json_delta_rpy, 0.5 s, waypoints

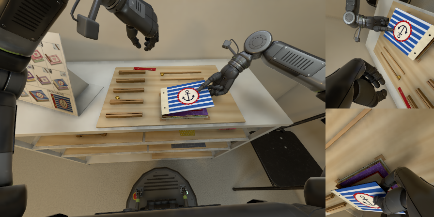R 451 -180 946, -32 92 -24, 0 -26 -97, 0, tips 15 39 124, 23 50 125, 6 51 124, -11 43 56, -22 42 51. L 520 39 1095, 55 16 -82, -3 99 16, 10, tips 15 -35 124, 21 -59 126, 4 -59 125, -12 -60 122, -28 -62 109. Base. Head -3 47. Camera 142 -6 1271, 57 -4 -82, -5 -100 1

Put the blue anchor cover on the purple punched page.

{"right": {"position": {"x": 0.0, "y": 0.0, "z": -12.0}, "rotation": {"roll": 0.1, "pitch": 0.0, "yaw": 0.0}, "thumb": {"thumb_x": 5.3, "thumb_y": 35.3, "thumb_z": -19.4}, "index": {"index_x": -5.3, "index_y": -18.8, "index_z": -9.0}, "middle": {"middle_x": -2.1, "middle_y": -13.2, "middle_z": -7.1}, "ring": {"ring_x": 0.7, "ring_y": -0.5, "ring_z": -0.3}, "little": {"little_x": 0.4, "little_y": 0.0, "little_z": 0.0}}, "left": {"position": {"x": 0.3, "y": 0.0, "z": -0.1}, "rotation": {"roll": 0.0, "pitch": 0.4, "yaw": 0.5}, "thumb": {"thumb_x": 0.6, "thumb_y": 0.3, "thumb_z": -0.7}, "index": {"index_x": 0.0, "index_y": 0.7, "index_z": -0.7}, "middle": {"middle_x": 0.0, "middle_y": -0.1, "middle_z": 0.0}, "ring": {"ring_x": 0.0, "ring_y": 0.3, "ring_z": 0.0}, "little": {"little_x": 0.1, "little_y": 0.0, "little_z": 0.0}}, "base": {"forward": 0.6, "left": -0.2, "turn_left": 0.0}}
